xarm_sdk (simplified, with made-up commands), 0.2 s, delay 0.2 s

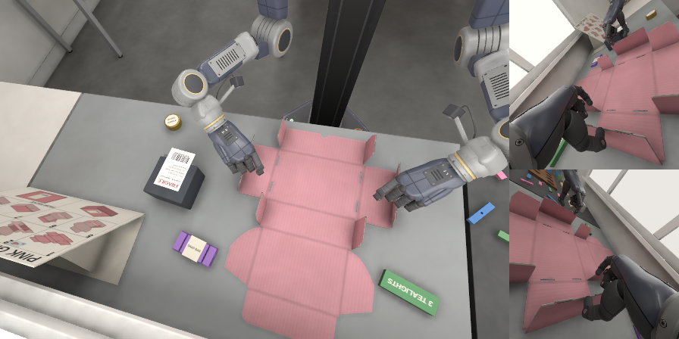R 484 -177 84, 14 20 -97, 55 80 24, 31, tips 19 17 112, 15 84 117, 6 43 74, -10 40 66, -21 39 59. L 479 169 85, 15 -19 -97, -56 79 -24, 33, tips 18 -16 112, 15 -85 116, 6 -43 74, -10 -40 66, -21 -39 59. Base. Camera 713 -28 682, -34 -21 -92, -28 95 -11
right.set_servo_cartesian([484.2, -176.7, 84.0, 166.0, 0.0, 145.8])
right.set_gripper_position(278)
right.move_thumb(18.7, 17.4, 112.0)
right.move_index(15.1, 84.1, 116.6)
right.move_middle(6.0, 43.5, 74.2)
right.move_ring(-9.7, 40.2, 66.2)
right.move_little(-21.2, 39.3, 59.4)
left.set_servo_cartesian([479.2, 169.3, 84.7, -165.8, 0.5, -144.7])
left.set_gripper_position(290)
left.move_thumb(18.3, -16.2, 112.1)
left.move_index(15.3, -84.6, 116.3)
left.move_middle(6.1, -43.4, 74.1)
left.move_ring(-9.7, -39.7, 66.2)
left.move_little(-20.9, -38.8, 59.3)
base.move(0.0, 0.0, 0.0)

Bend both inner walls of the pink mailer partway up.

right.set_servo_cartesian([485.3, -246.7, 83.3, 165.0, -0.4, 145.5])
right.set_gripper_position(332)
right.move_thumb(22.8, 11.8, 114.3)
right.move_index(15.1, 84.4, 116.5)
right.move_middle(6.0, 43.5, 74.1)
right.move_ring(-9.8, 40.3, 66.3)
right.move_little(-20.9, 39.4, 59.4)
left.set_servo_cartesian([478.2, 240.0, 85.5, -165.0, 0.1, -144.3])
left.set_gripper_position(335)
left.move_thumb(22.5, -10.6, 115.1)
left.move_index(15.4, -84.1, 115.6)
left.move_ring(-9.8, -39.8, 66.4)
left.move_little(-20.9, -38.9, 59.3)
base.move(0.3, 0.0, 0.0)
